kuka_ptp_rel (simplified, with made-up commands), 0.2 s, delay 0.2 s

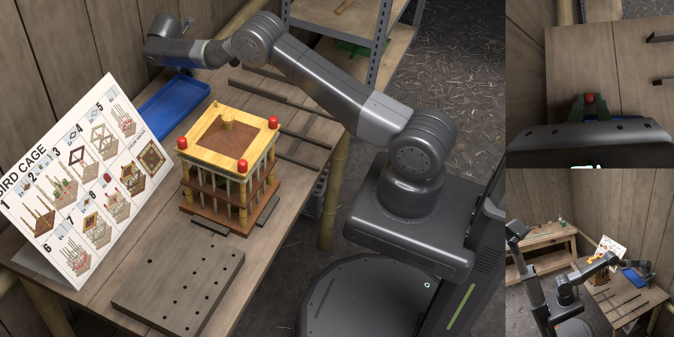R joints 5 82 26 -26 72 -87, 808 -218 -14, 0 -41 -91, -100 0 0, 20. Torso joints 466. Base. Camera 10 929 1081, 30 -60 -75, -89 -45 0

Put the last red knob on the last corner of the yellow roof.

PTP_REL {A1 -0.09, A2 -1.17, A3 0.76, A4 0.06, A5 0.40, A6 -0.10}
GRIP(0.0)
